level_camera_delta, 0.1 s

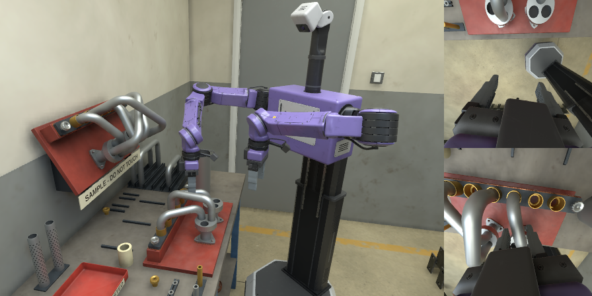R -105 561 1008, 1 100 -7, -13 7 99, 36. L 129 472 912, 0 100 0, 38 0 92, 81. Base. Camera 1523, 1 36 93, 100 -2 0

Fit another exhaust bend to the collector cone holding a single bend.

R491476521500496500500 L500500500
